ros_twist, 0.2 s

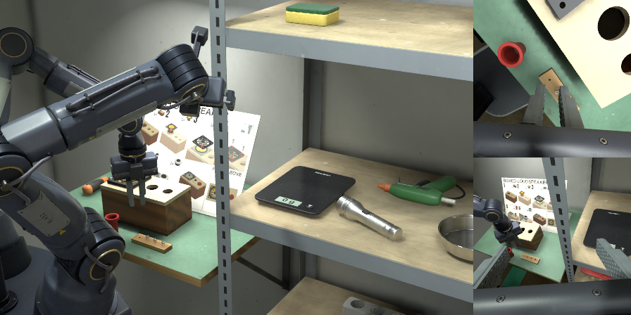R 298 -283 480, 72 48 -50, 51 -86 -9, 110. L 437 70 110, 0 0 -100, 83 -56 0, 17. Base. Camera -610 -1095 876, 72 57 -39, 62 -79 -2

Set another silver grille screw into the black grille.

right_twist: {linear: {x: 0.001, y: -0.002, z: -0.001}, angular: {x: 0.00, y: 0.00, z: 0.00}}
right_gripper: {position: 0.110}
left_twist: {linear: {x: -0.028, y: -0.100, z: -0.126}, angular: {x: -0.01, y: -0.03, z: 0.59}}
left_gripper: {position: 0.017}
cmd_vel: {linear: {x: 0.000, y: 0.000}, angular: {z: 0.00}}
